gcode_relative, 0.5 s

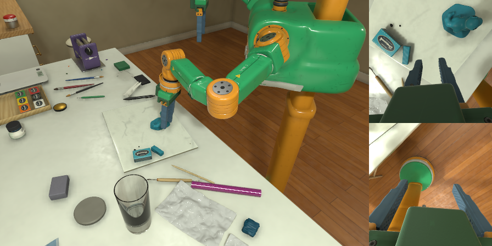R 308 -132 258, 0 0 -100, 0 -100 0, 80. L 363 225 93, 14 -2 -99, -24 -97 -2, 28. Camera 166 872 630, 16 -76 -63, -98 -20 -1

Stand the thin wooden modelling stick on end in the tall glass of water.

T1 G91 G1 X0.0 Y0.4 Z0.1
T2 G91 G1 X-38.3 Y88.0 Z-31.7 A7.4 B28.6 C-0.3 S28.2
